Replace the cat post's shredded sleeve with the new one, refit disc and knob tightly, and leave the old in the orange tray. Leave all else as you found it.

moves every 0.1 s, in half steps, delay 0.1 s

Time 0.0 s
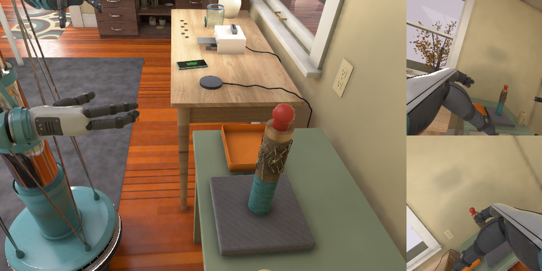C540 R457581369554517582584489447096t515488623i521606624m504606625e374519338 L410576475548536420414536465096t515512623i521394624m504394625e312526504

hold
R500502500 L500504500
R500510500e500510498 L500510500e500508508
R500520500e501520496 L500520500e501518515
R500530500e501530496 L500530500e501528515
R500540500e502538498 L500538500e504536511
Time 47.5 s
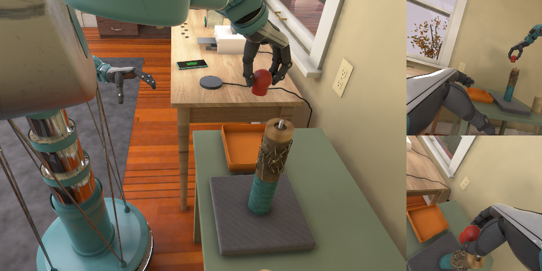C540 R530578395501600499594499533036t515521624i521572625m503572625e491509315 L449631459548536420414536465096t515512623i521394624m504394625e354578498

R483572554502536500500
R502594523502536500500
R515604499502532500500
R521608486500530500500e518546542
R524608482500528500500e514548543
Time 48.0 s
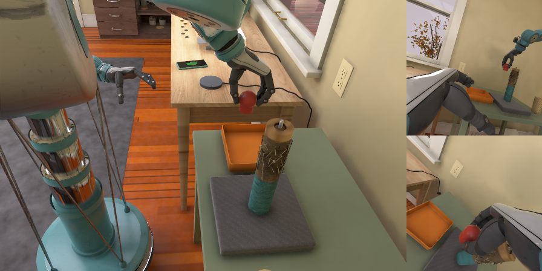C540 R532605398500600499600500503036t515521624i521572625m503572625e501519332 L449631459548536420414536465096t515512623i521394624m504394625e354578498

R524606482500528500500e510554545
R522608482502528500500e504558542
R522608482502528498500e501562545
R524606482500528498500
R524604482500526500500
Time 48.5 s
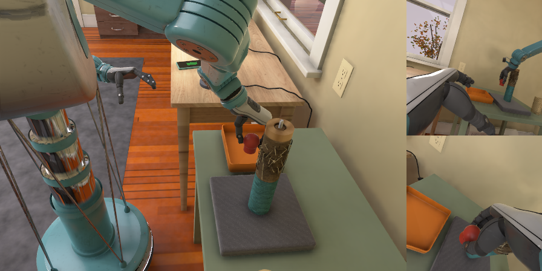C540 R538631393500600500598500479036t515521624i521572625m503572625e502535345 L449631459548536420414536465096t515512623i521394624m504394625e353578498

R522600484500524500500
R517584487500518498500
R509564494500510498500
R505548497
R500534500500502500500
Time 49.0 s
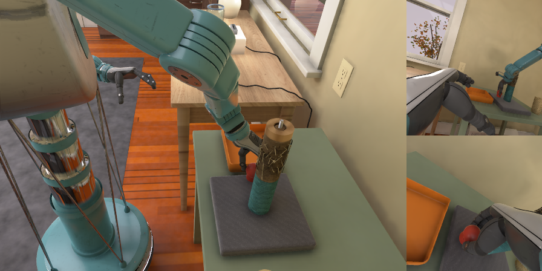C540 R541652391500600500594500466036t515521624i521572625m503572625e498549356 L449631459548536420414536465096t515512623i521394624m504394625e353578498

R500518500
hold
hold
Rt501518496i500488498m501494499
R500502500500502500500t500506499i500496499m500498499
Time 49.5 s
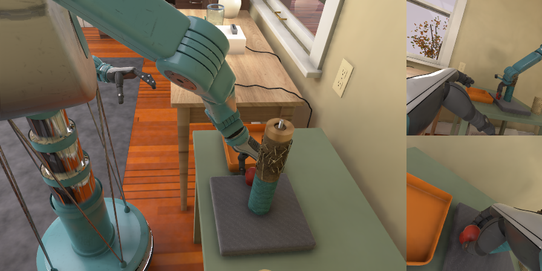C540 R541655391500600500594500465037t515521624i521573625m504572625e497551357 L449631459548536420414536465096t515512623i521394624m504394625e354578498

R500500500t500499500i500501500m500501500
R500500500500502500500t500499500m500501500
Rt500499500i500502500m500502500
R500496500t500498500i500502500m500503500
R500482500500498500500t500495500i500506500m500506500
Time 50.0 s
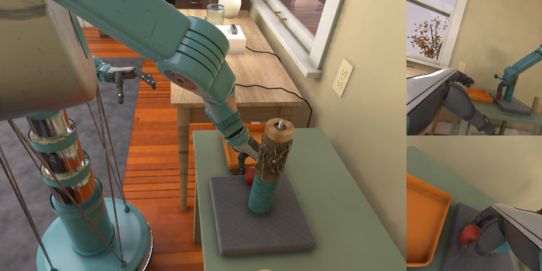C540 R541654391500600500593500464043t515517624i521575625m503575625e497551357 L449631459548536420414536465096t515512623i521394624m504394625e354578498

R502464500t500490500i500511500m500511500
R510440502502500498500t500486500i500515500m500515500
R517420507504506499500t500486500i500513500m501514500
R528408512507512497500t500491500i500508500
R537404518511516496500
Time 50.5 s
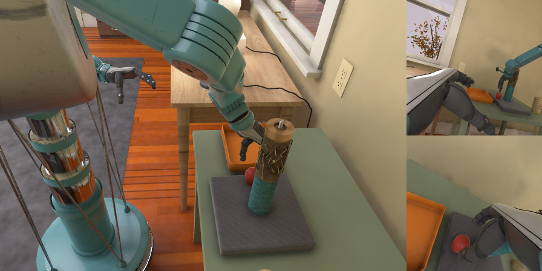C540 R545637392502600503592499460075t515502625i521592626m504592625e501540350 L449631459548536420414536465096t515512623i521394624m504394625e354578498

R543404519511520496500
R545404519511520494500
R543404519511520494500
R538402514511520494500e511454496
R527400499512522492500
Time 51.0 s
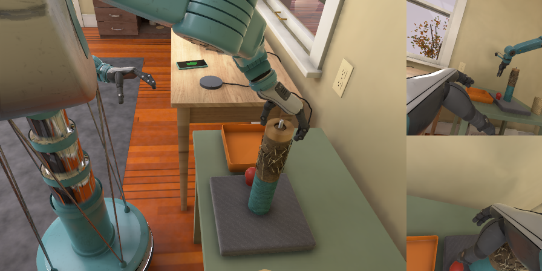C540 R557608398510599514582500442078t515500624i521593626m504593625e505528347 L449631459548536420414536465096t515512623i521394624m504394625e354578498

R512402482512524490500
R486414458512524490500
R465428438510524490500
R450442425508522491500
R443452419508520491500
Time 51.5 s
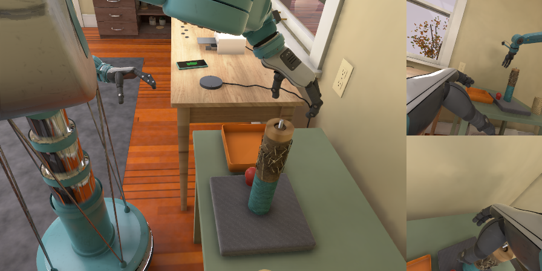C540 R550587383523595520567499426078t515500625i521593626m504593625e500519330 L449631459548536420414536465096t515512623i521394624m504394625e354578498

R442458421508520491500
R444460424508520491500
R452466435505516493500
R463474450503512494500
R477486471
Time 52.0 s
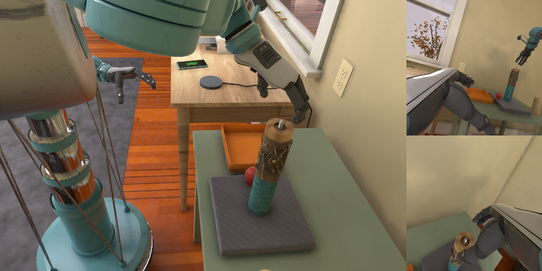C540 R539578367533592522556500417078t515500625i521593626m504593625e487516311 L449631459548536420414536465096t515512623i521394624m504394625e354578498

R489494486500504500500
hold
hold
hold
R506514503t500502500
R511530508t500509500i500495500m500497500
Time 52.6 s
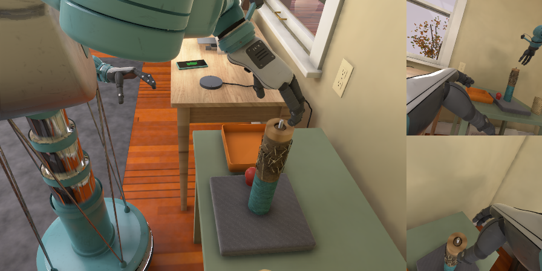C540 R538577365533592521555500416078t515500625i521593626m504593625e486516310 L449631459548536420414536465096t515512623i521394624m504394625e354578498

R518546514t500502500i500498500m500498500
R520554514t500505500i500496500m500497500
R518554512t501517499i500489500m500492499e522508525
R517546509502500500500t500499500i500499500m500498500e518508524
R511528508
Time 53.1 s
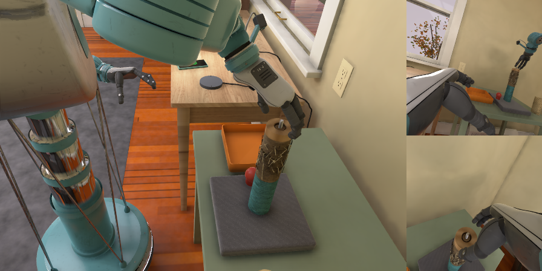C540 R542590368533592521555500416058t515513625i521584626m504587625e492519317 L449631459548536420414536465096t515512623i521394624m504394625e354578498

R506514503i500506500
hold
R500502500
hold
hold
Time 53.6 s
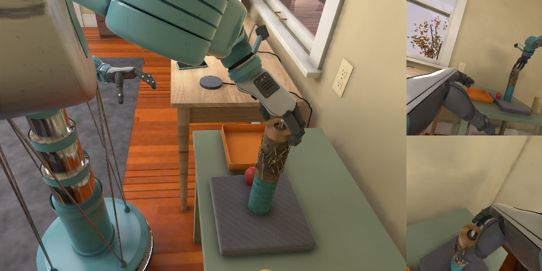C540 R543593369533592522555500416070t515504625i521589626m504589625e492520318 L449631459548536420414536465096t515512623i521394624m504394625e354578498

Rt500502500i500499500m500497500
Rt500504500i500496500m500495500
hold
Rt500504500i500496500m500495500
Rt500504500i500496500m500495500
Ri500496500m500495500
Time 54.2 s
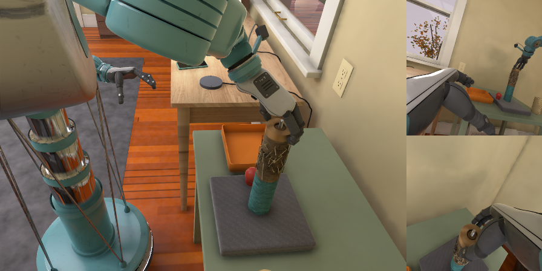C540 R543593369533592522555500416058t515510625i521583626m505581625e492520318 L449631459548536420414536465096t515512623i521394624m504394625e354578498

Rt500504500i500496500m500495500
Rt500504500i500495500m500499500
Rt500504500i500495500
Rt500499500i500495500m500501500
Rt500506499i500496499m500497499
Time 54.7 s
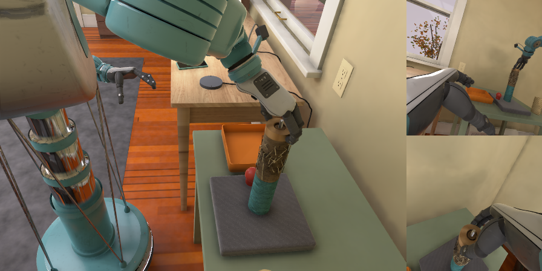C540 R543593369533592522555500416054t515511625i521579626m505581625e492520318 L449631459548536420414536465096t515512623i521394624m504394625e354578498

Rt501521497i499487498m500492499
Rt503535492i499479495m500488497
Rt503538490i499476494m500487497
R500496500t503538489i499474493m500485496
R500482500
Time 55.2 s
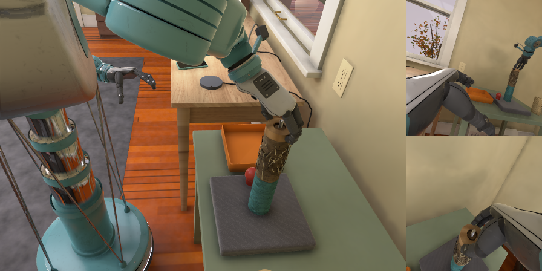C540 R543592369533592522555500416049t515515624i521578625m504579625e492520318 L449631459548536420414536465096t515512623i521394624m504394625e354578498

R498464500
R496446499498500500500
R492438500
R469454502500502500500
R440480503500504500500
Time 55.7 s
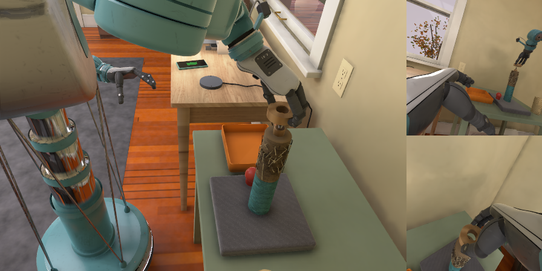C540 R538580369533592521554500416049t515515624i521578625m504579625e490516314 L449631459548536420414536465096t515512623i521394624m504394625e354578498

R416500502500508500500
R405516504500510500500
R418546502500510500500
R441578501500512502500
R470598498500512502500e522538535
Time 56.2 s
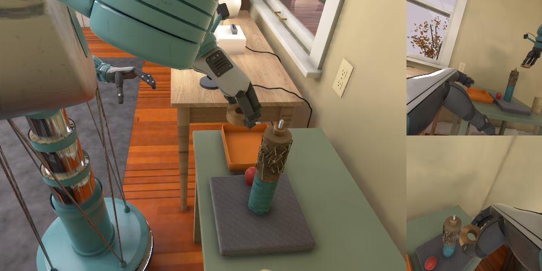C540 R519589369535592518547500412048t515515624i521578625m504579625e491522317 L449631459548536420414536465096t515512623i521394624m504394625e354578498

R493606496500510502500e521538539
R503606494500508500500
R505606495500508500500
R505606495500508500500
R505606497500508500500
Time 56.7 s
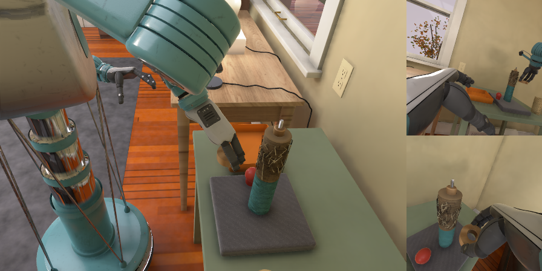C540 R519621368536592515538500408048t515515624i521578625m504579625e495534327 L449631459548536420414536465096t515512623i521394624m504394625e354578498

R505606497500508500500
R507604495500508500500
R507602495500508500500
R505596497502508500500
R502580498e490544543
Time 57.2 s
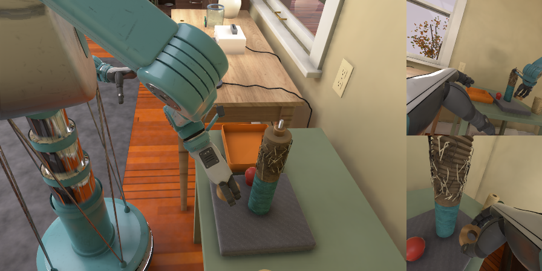C540 R521649367537592512531500405048t515515624i521578625m504579625e493550339 L449631459548536420414536465096t515512623i521394624m504394625e354578498

R500560498500502500500
R500544498
R500532498
R500518500
hold
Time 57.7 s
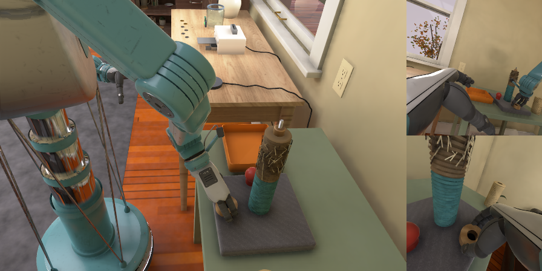C540 R521658367537592512531500405048t515515624i521578625m504579625e491557346 L449631459548536420414536465096t515512623i521394624m504394625e354578498

hold
hold
R500500500500498500500t501529493i500480496m501488497
R500500498500496500500t500510499i500493499m500496499
Rt500499500i500501500m500501500
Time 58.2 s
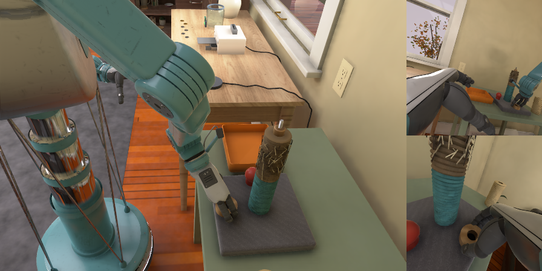C540 R521658367537592512532500405050t514513624i521578625m504579625e491556346 L449631459548536420414536465096t515512623i521394624m504394625e354578498

R500498500500498500500i499502500
R498498500t501499500i499502500m500502500
R498494500t500499500i500502500m500502500
R492482498500502500500t500494500i500505500m500506500
R489468496500504500500t500490499i500511500m500511500
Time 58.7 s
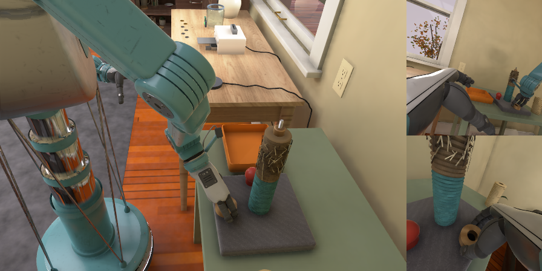C540 R520656367537592513533500406057t515511624i521581625m504583625e491555344 L449631459548536420414536465096t515512623i521394624m504394625e354578498

R485442495500502500500t500487500i500514500m500514500
R484418499500496500500t500491500i500509500m500509500
R489400504500492498500t500496500m500503500
R495394507500490498500
R498392510500490498500
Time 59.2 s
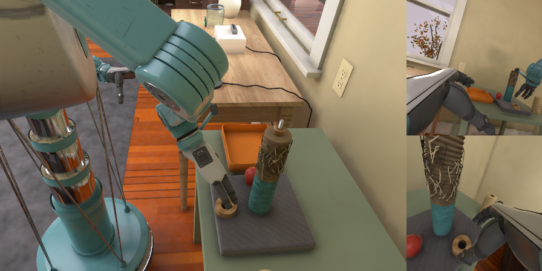C540 R517634367537592514536500407080t515499624i521594625m504595625e494543333 L449631459548536420414536465096t515512623i521394624m504394625e354578498

R500390510500488498500
R505390507500488498500
R511392504501488496500
R521394496500488498500
R534398490500488498500
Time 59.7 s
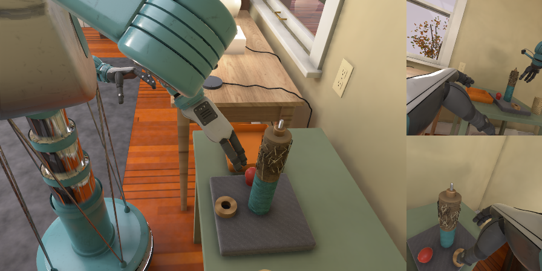C540 R519604368537591519546500411080t515499624i521594625m504594625e492527320 L449631459548536420414536465096t515512623i521394624m504394625e354578498

R546404483500488498500
R555414478502488498500
R551430479502490498500
R540448481500494498500
R527470489500496498500
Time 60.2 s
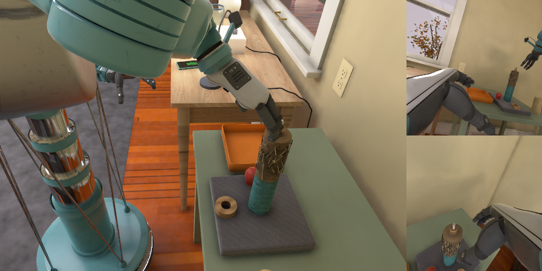C540 R532582363536590524554500416080t515499624i521594625m504594625e484517308 L449631459548536420414536465096t515512623i521394624m504394625e354578498

R515486495
R504496499
R500498500
hold
hold
R506516503t500504500i500497500m500497500
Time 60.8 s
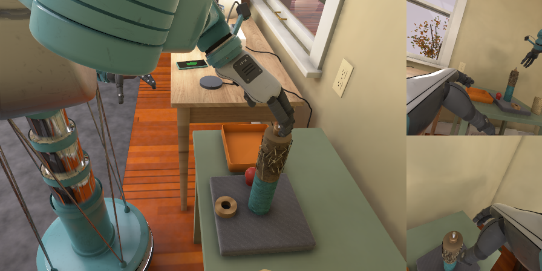C540 R533581363537590524555500416080t515499624i521594625m504594625e483516307 L449631459548536420414536465096t515512623i521394624m504394625e354578498

R513532509t501505501i500498500m500499500
R520550514t501514501i500492501m500495500e529508528
R525560517t500502500i500499500m500499500
R528560516t500509500i500494500m500496500
R524560515t500495499i500502499m500499500
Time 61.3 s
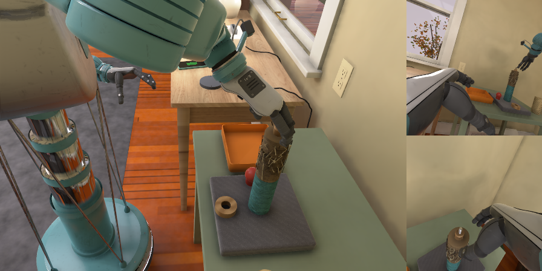C540 R538593366536590524555500416067t515508625i521589626m504591625e490520314 L449631459548536420414536465096t515512623i521394624m504394625e353578498

R522556514
R520548512m500501500
R513530509t500497500
R506514503
R502506500
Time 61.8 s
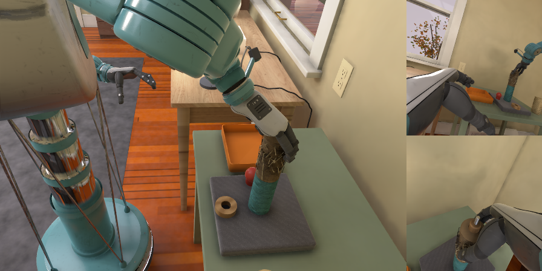C540 R543605369537590524555500416072t515503624i521590625m504590625e494524321 L449631459548536420414536465096t515512623i521394624m504394625e353578498

R500502500
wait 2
Rt500503500i500496500m500497500
Rt500505500i500494500m500495500
Rt500505500i500494500
Rt500505500i500494500m500495500
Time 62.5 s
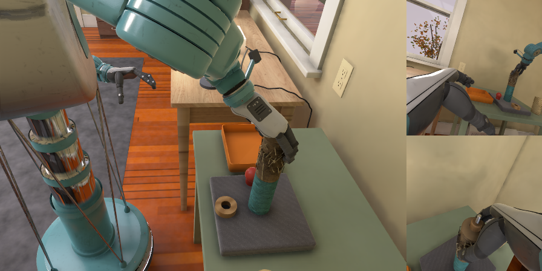C540 R543605369537590524555500416065t515506624i521586625m504587625e494524321 L449631459548536420414536465096t515512623i521394624m504394625e354578498

Rt500505500i500494500m500495500
Rt500505500i500494500m500495500
Rt500505500i500495500m500495500
Rt500504500i500500501m500495500
Rt500499500m500495500
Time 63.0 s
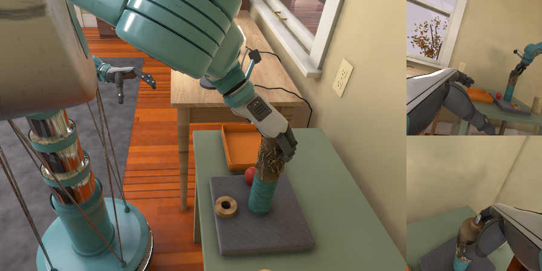C540 R543605369537590524555500416053t516512624i521580626m504579626e494524321 L449631459548536420414536465096t515512623i521394624m504394625e354578498

Rt500507500i500495500m500498500
Rt501522496i500485497m500494498
Rt502536492i500477495m501489497
R500498500t503538489i499476494m501487496
R500484500t503538489i499474494m501485497
R500466500t503538489m500484496
R500444500i499474493
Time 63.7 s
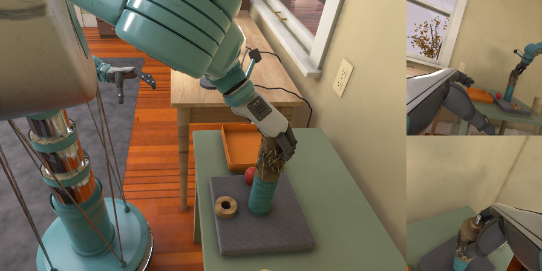C540 R543603369537590524555500416048t515515624i521577625m504579625e493523320 L449631459548536420414536465096t515512623i521394624m504394625e354578498

R500424500
R498412500
R498406500
R500402500
R500402500
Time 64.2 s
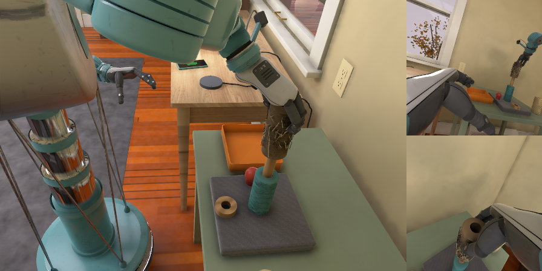C540 R543578369537590524555500416048t515515624i521577625m504578625e489516313 L449631459548536420414536465096t515512623i521394624m504394625e354578498

R500410502
R500422500e495476495
R500442500
R500462500
R500482500
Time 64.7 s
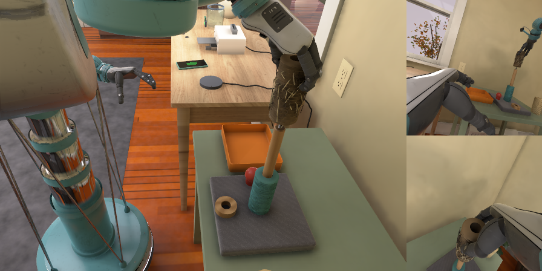C540 R543560369537590524555500416048t515515624i521577625m504578625e487511311 L449631459548536420414536465096t515512623i521394624m504394625e354578498

hold
hold
R503500517500498498500
R503500537500494498500
R504500564500488500500
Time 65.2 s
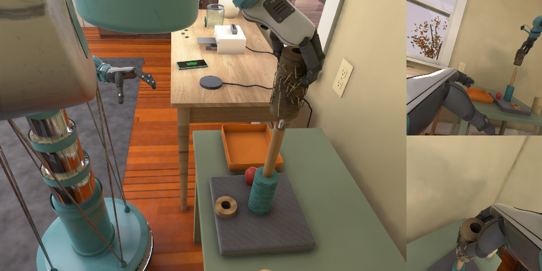C540 R543559371537590525556500417048t515515624i521577625m504578625e489511313 L449631459548536420414536465096t515512623i521394624m504394625e354578498

R504504582500482500500
R506518595500478500500
R508534595500476500500e541504563
R507554587500474500500e533512560
R507570577500474500500e526520552
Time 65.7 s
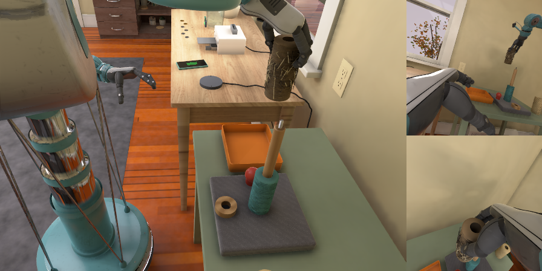C540 R545565395532590531570499429048t515515624i521577625m504578625e500512329 L449631459548536420414536465096t515512623i521394624m504394625e354578498

R508582565502476500500
R508590554502478500500
R508592551500478498500
R506594550500478498500
R506594550500478500500
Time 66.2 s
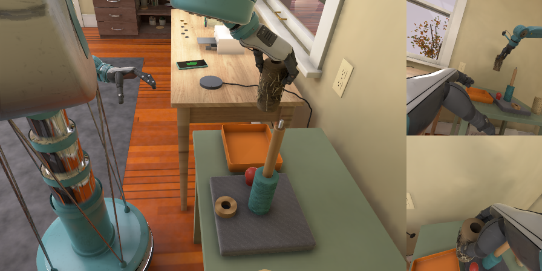C540 R546590413523590537585499447048t515515624i521577625m503578625e504522342 L449631459548536420414536465096t515512623i521394624m504394625e353578498

R509594549500478500500
R509594549502478498500
R508592551502478498500t504539488i499475494
R506592550500478500500
R507588546500478500500
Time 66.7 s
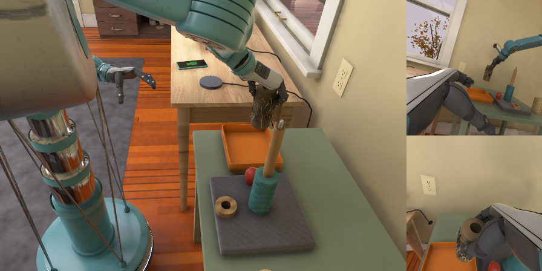C540 R548613426516590541593500464048t515515624i521577625m503578625e504535356 L449631459548536420414536465096t515512623i521394624m504394625e353578498

R507572538500482500500
R505554527500488498500e490528541
R503534517500492498500
R502518509
R502506502500498500500
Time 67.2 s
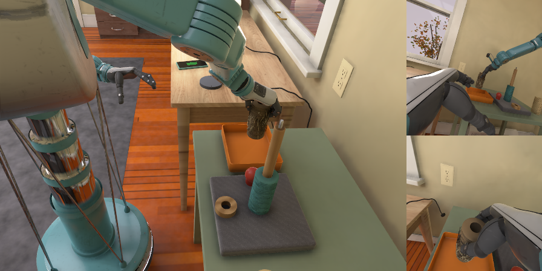C540 R549629435511590543597499476048t516515624i521577625m503578625e501543365 L449631459548536420414536465096t515512623i521394624m504394625e353578498

R500502500
hold
hold
R500510500
R500524500
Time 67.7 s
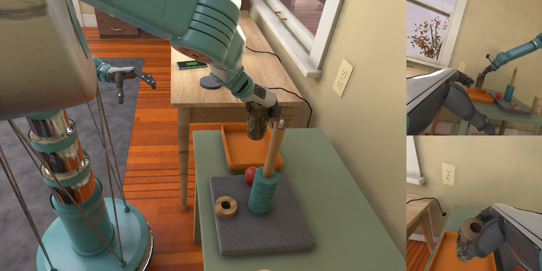C540 R549630435511590543597500477048t516515624i521577625m503578625e501544366 L449631459548536420414536465096t515512623i521394624m504394625e354578498

R500534500e491516523
R500540498e490512531
R500538500e491510535
R500536500e490512531
R500530500e491512527
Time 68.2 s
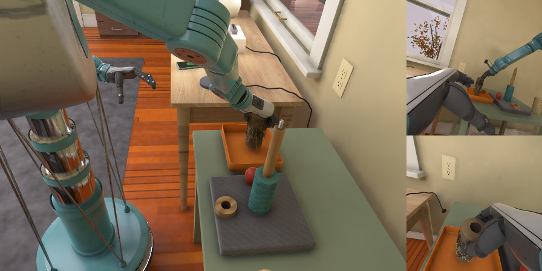C540 R549641435511590543597500477048t516515624i521577625m503578625e498547373 L449631459548536420414536465096t515512623i521394624m504394625e354578498

R500524500e490512520
R500512500e494506511
R498504500
hold
hold
R500500500500502500500t501520497i499487498m501492499
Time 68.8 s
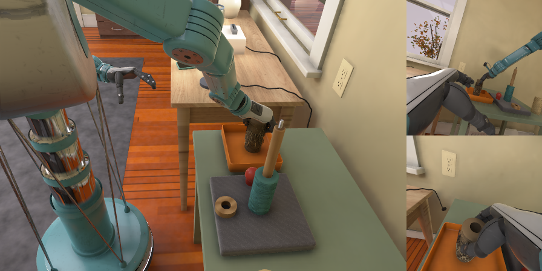C540 R549644435511590543597499477048t516515624i521577625m503578625e497549376 L449631459548536420414536465096t515512623i521394624m504394625e354578498

R500498500500504500500t500501500i500499500m500499500
R500498500t500499500i500501500m500501500
Rt500499500i500502500m500502500
R502496500t500499500i500502500m500502500
R500494500t500499500i500502500m500502500
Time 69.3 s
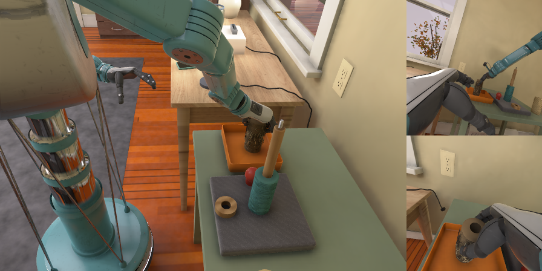C540 R549643435511590543597500475054t515511625i521580626m503581626e497549376 L449631459548536420414536465096t515512623i521394624m504394625e354578498

R500482498t500493500i500508500m500508500
R500464498500498500500t500489500i500512500m500513500
R498440498t500489500i500512500m501512500
R492428488500502500500t500494500i500506500m501506500
R474442464500514500500
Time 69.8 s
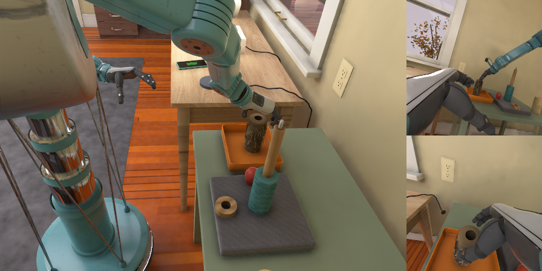C540 R548630433513590542596499474079t515500625i521593626m504594626e502540369 L449631459548536420414536465096t515512623i521394624m504394625e354578498

R455468438500524502500
R442486421500530502500e505486444
R436496412500534500500e500494449
R434500410500536500500e494504448
R434500410500536502500e490508447
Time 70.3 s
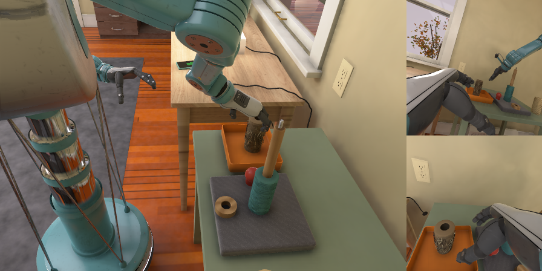C540 R534626413523590538586499449078t515500625i521593626m504594626e503536354 L449631459548536420414536465096t515512623i521394624m504394625e354578498

R435500408500536502500e489508451
R435502408500536502500
R435502408498536502500
R437500408498536500500
R439500406500536500500
